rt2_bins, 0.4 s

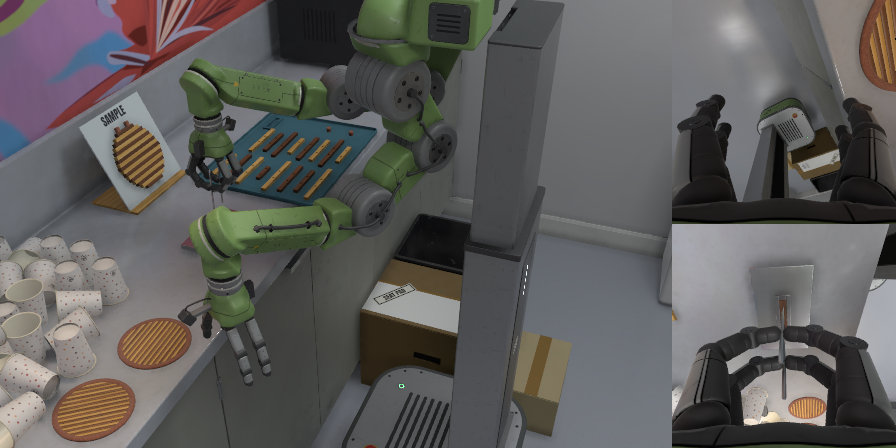R 499 158 126, 1 1 -100, -100 2 -1, 0, tips 18 -10 130, 18 7 130, -18 7 130, -18 -8 130. L 251 518 43, 0 0 -100, 87 -50 0, 126, tips 18 74 147, 18 -74 147, -18 -74 147, -18 74 147. Base. Camera -308 1288 940, 34 -75 -56, -92 -40 -3

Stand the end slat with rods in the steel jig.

0 129 129 127 127 129 127 255 128 128 128 128 128 128 128 128 128 128 128 128 128 128 128 128 128 128 0 128 128 128 128 128 128 128 128 128 128 128 128 128 128 128
